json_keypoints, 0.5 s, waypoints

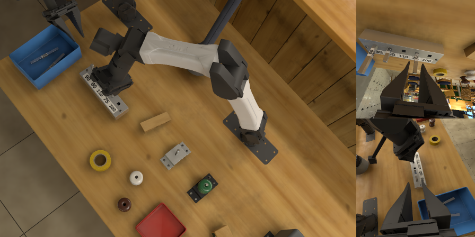R 294 -246 179, 13 76 -64, 99 -12 6, 26. L 300 -90 73, 50 -4 -86, 7 100 0, 26. Camera 561 275 1150, -30 -15 -94, -71 69 12
{"right": {"points": [278.7, -336.9, 256.1, 271.3, -243.2, 178.2, 316.7, -248.6, 180.8]}, "left": {"points": [239.4, -85.4, 176.2, 301.5, -66.9, 72.7, 298.2, -112.8, 72.7]}}

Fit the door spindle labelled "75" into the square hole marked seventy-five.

{"right": {"points": [279.4, -336.5, 255.8, 271.7, -242.7, 177.9, 317.1, -248.1, 180.4]}, "left": {"points": [228.6, -83.2, 216.7, 290.6, -64.5, 113.1, 287.5, -110.3, 113.2]}}
